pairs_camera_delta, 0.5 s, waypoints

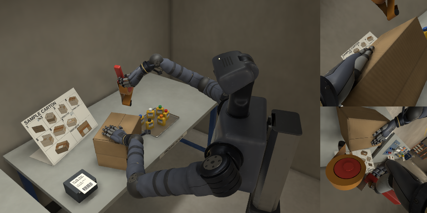R -205 -146 1476, -86 -5 50, -22 93 -29, 16, tips 15 31 124, 19 63 126, 4 60 125, -13 56 121, -27 56 109. L -230 197 1471, -30 56 77, 63 72 -28, 29, tips 57 -103 74, 27 -143 98, 4 -153 103, -18 -145 98, -40 -122 86. Base. Camera 1088, -2 -84 -54

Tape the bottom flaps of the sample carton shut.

R: position x=-10 y=+33 z=-23 rotation rx=+4.9 ry=+0.2 rz=-1.4 grip=-15 thumb thumb_x=-4 thumb_y=+35 thumb_z=-16 index index_x=+1 index_y=-28 index_z=-12 middle middle_x=+1 middle_y=-9 middle_z=-4 ring ring_x=+0 ring_y=-3 ring_z=-1 little little_x=+0 little_y=+0 little_z=+0 | L: position x=-1 y=+10 z=+4 rotation rx=-1.2 ry=+0.1 rz=-0.7 grip=-3 thumb thumb_x=+1 thumb_y=+1 thumb_z=+0 index index_x=-1 index_y=+4 index_z=+4 middle middle_x=+1 middle_y=+0 middle_z=-1 ring ring_x=+0 ring_y=+1 ring_z=+1 little little_x=+1 little_y=+0 little_z=+0 | base forward=+0 left=+0 turn_left=+0.0
